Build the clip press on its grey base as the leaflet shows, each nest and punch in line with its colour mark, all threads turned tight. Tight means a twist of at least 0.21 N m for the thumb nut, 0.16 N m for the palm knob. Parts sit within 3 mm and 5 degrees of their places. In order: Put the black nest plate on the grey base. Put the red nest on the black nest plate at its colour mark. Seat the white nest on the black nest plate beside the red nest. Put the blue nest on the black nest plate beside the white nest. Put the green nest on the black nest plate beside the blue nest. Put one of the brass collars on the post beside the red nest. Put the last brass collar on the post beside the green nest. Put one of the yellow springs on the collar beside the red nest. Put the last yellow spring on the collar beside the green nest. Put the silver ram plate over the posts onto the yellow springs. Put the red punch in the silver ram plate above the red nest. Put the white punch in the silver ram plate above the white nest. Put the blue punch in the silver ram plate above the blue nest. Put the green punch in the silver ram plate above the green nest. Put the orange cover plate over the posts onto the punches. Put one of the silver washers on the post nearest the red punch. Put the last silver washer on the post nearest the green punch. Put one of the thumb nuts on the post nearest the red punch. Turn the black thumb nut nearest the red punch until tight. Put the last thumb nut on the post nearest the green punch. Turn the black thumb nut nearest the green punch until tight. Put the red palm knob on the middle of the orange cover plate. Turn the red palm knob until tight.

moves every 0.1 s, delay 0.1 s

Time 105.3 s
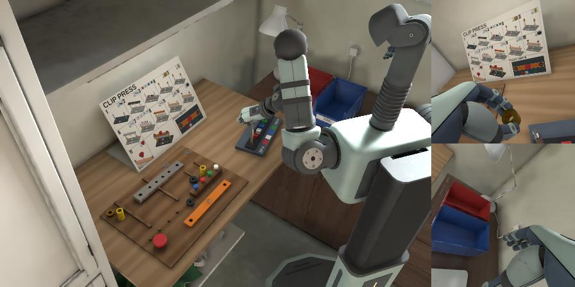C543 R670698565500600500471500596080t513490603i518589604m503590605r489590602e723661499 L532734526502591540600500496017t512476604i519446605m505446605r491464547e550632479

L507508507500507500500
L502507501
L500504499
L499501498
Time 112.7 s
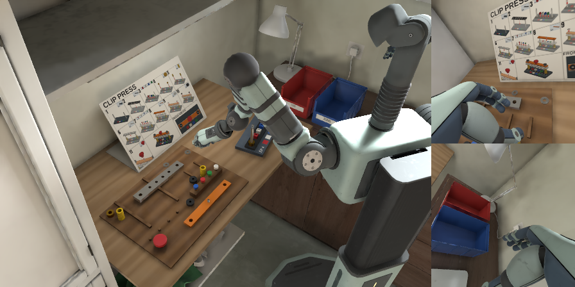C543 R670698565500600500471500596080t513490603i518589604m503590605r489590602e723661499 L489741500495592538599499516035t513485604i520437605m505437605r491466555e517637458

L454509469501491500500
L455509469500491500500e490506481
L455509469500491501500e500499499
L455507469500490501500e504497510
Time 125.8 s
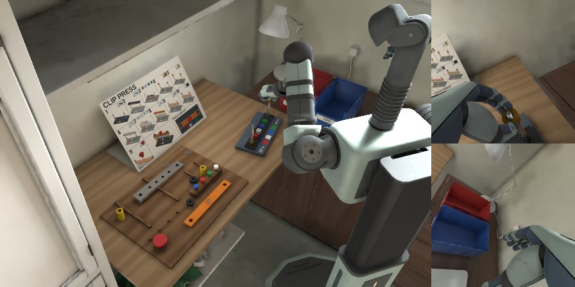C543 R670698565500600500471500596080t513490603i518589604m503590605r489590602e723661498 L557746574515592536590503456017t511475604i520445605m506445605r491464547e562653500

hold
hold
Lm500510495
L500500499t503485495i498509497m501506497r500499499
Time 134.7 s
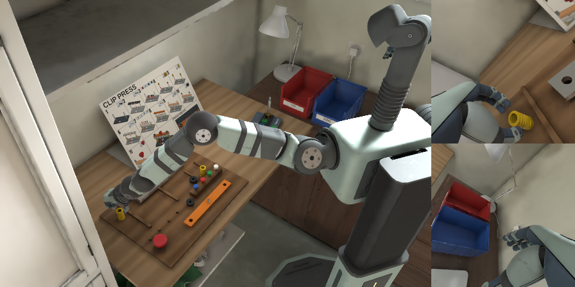C543 R670698565500600500471500596080t513490603i518589604m503590605r489590602e723661499 L420762445500600500588500452032t513483604i520438605m505438605r491466556e492668438

L500505500
L501505499
L501505499
L501505499
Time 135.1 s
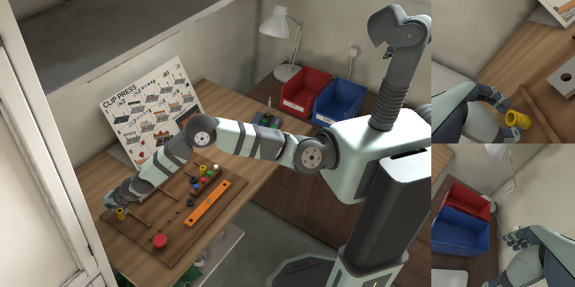C543 R670698565500600500471500596080t513490603i518589604m503590605r489590602e723661499 L420764445501600500588499452032t513483604i520438605m505438605r491466556e491669438

L501504500
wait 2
Lt500499500i500501500m500501500
Lt500496500i500505500m500505500
Lt500495500
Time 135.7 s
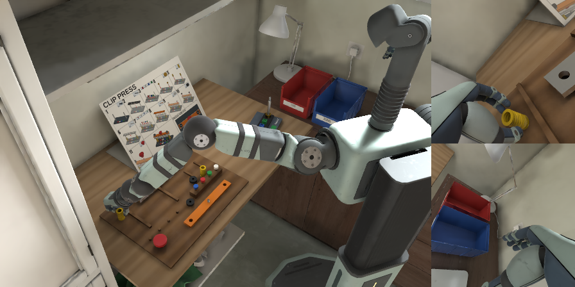C543 R670698565500600500471500596080t513490603i518589604m503590605r489590602e723661499 L420766445501600500588500452031t513483604i520439605m505439605r491466556e491671437

Li500505500m500505500
Lt500496500i500505500m500505500
Lt500496500i500505500m500505500
Lt500496500i500505500m500505500
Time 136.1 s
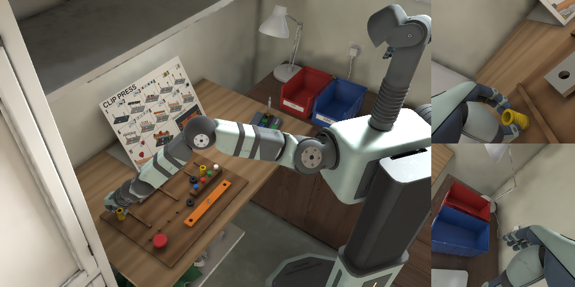C543 R670698565500600500471500596080t513490603i518589604m503590605r489590602e723661499 L420766445501600500588500452021t513478604i520444605m505445605r491466556e491671437

Lt500501500i500505500m500501500
Lt500497499i500502499m500502499
Lt501486496i499505498m500506497r500500498
Lt502477492i498508497m499510495
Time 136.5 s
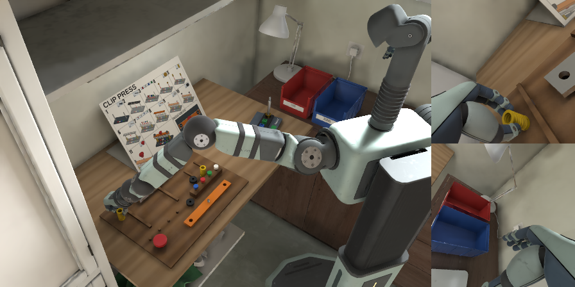C543 R670698565500600500471500596080t513490603i518589604m503590605r489590602e723661499 L420766445501600500588500452017t513478605i520449605m505447605r491466555e491671437

Lt502481494i498507497m499508496r500500497
Li499508497m499509496
Lr500500498
Lr500500498
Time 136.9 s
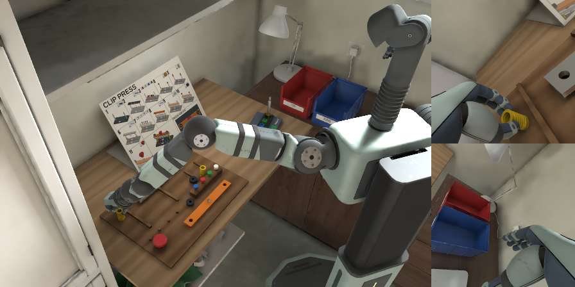C543 R670698565500600500471500596080t513490603i518589604m503590605r489590602e723661499 L420766445501600500588500452014t513475604i520449605m505447605r491466553e491671437

Lr500500498
hold
Lt501482494r500499498
Le500499494
Lt501481493i498508497m500510496r500499498e501497488
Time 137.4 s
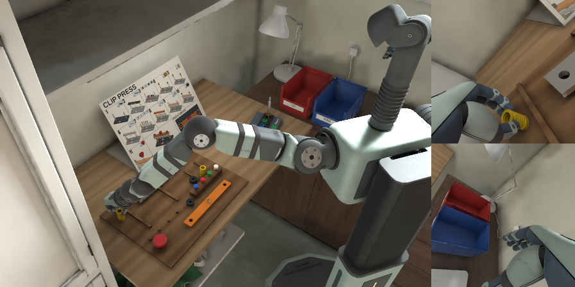C543 R670698565500600500471500596080t513490603i518589604m503590605r489590602e723661499 L420766445500600500587500452014t513475604i520449605m504447605r491465549e491671436

Li498509497r500499498e502497486
L501499498t501480493e502498486
Lm500511495e502499487
L501496499
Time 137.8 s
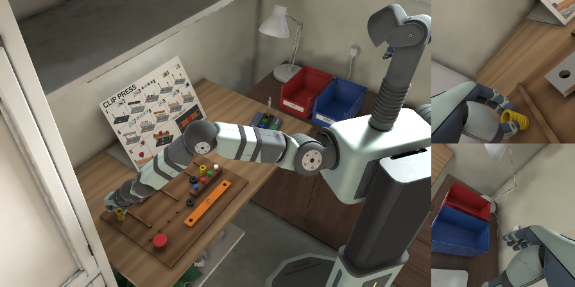C543 R670698565500600500471500596080t513490603i518589604m503590605r489590602e723661499 L420766445500600500587500452014t513475604i520449605m504447605r491464547e491670431

L502494500
L501486500e502491508
L502479500e504486513
L505472503e507480519
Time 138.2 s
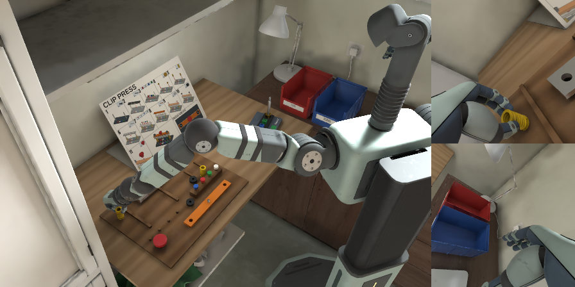C543 R669698565500600500471500596080t513490603i518589604m503590605r489590602e723661499 L420762445501600500587500452014t513475604i520449605m504447605r491464547e492668431

L511468507e510476524
L519469513e514471526
L528474519
L536481526
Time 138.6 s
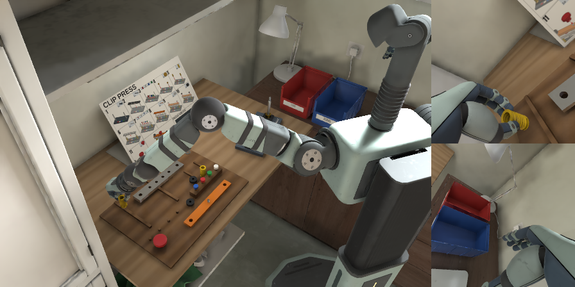C543 R670698565500600500471500596080t513490603i518589604m503590605r489590602e723661499 L425750449500600500588500452014t513475604i520449605m504447605r491464547e496658440

L543486530t501479492r500499499
L546489532500499499500t501478492i498510497m500512495
L547489534t501477491i498511496
L546490533m500513495
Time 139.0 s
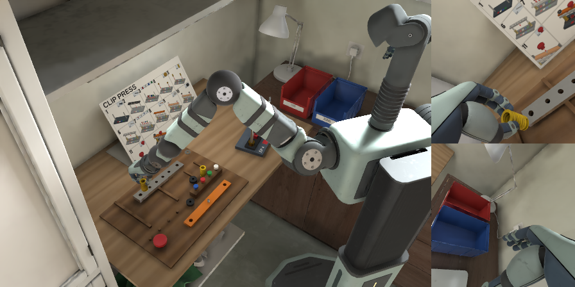C543 R670698565500600500471500596080t513490603i518589604m503590605r489590602e723661499 L443744462501600500588500453013t513474604i520449605m505447605r491463547e506645451

L547490533500500500500m500513494
L547490533500499500500
L546490533
L546490533
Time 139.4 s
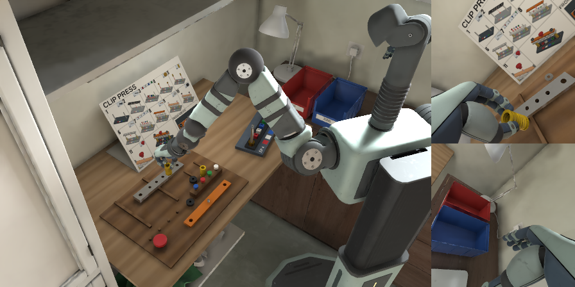C543 R670698565500600500471500596080t513490603i518589604m503590605r489590602e723661499 L462740476500600500589500454013t512474604i520450605m505447605r491463546e520636462

L546490533
L546490534
L546490534
L546490533501499500500
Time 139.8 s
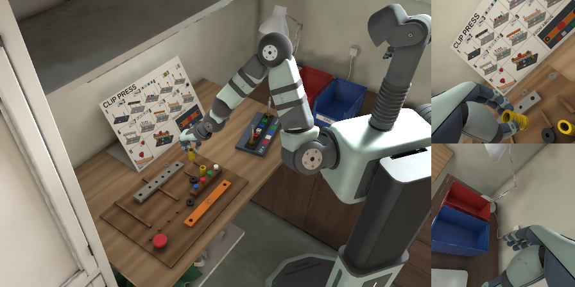C543 R670698565500600500471500596080t513490603i518589604m503590605r489590602e723661499 L482736491500600500589500454013t512475604i520450605m505447605r491463546e539631472

L546490533e557499513
L546490533e553500504
L545490532500499499500e544497494
L545490532e533495488
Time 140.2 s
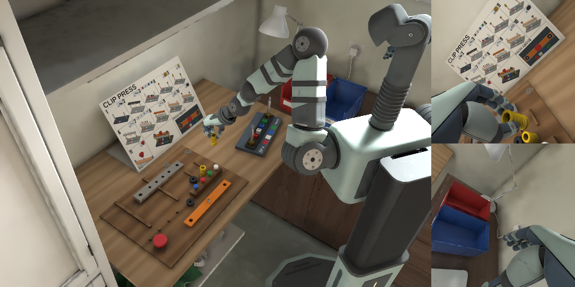C543 R670698565500600500471500596080t513490603i518589604m503590605r489590602e723661499 L501732505500600500589500455013t512475604i520450605m505447605r491463546e563630478

L545490533e524494485
L544490533e515495486
L544491533e508496489
L541494530t503477491e501498495
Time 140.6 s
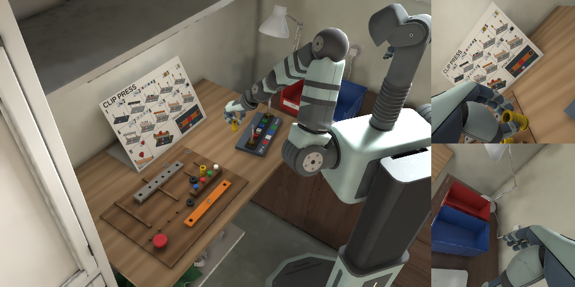C543 R670698565500600500471500596080t513490603i518589604m503590605r489590602e723661499 L523728521500600500590500456013t512475604i520450605m505447605r491463546e575628471

L536499526e497501503
L527504519500499500500e494503508
L519507513e491504511
L510509507e490504510
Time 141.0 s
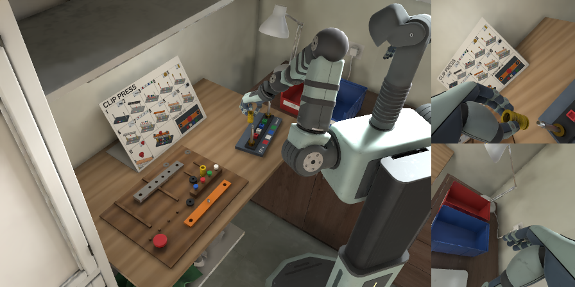C543 R670698565500600500471500596080t513490603i518589604m503590605r489590602e723661499 L534728529500600500590500456013t512475604i520450605m505447605r491463546e574628472

L503508502e491503508
L500505499e494502505
hold
hold
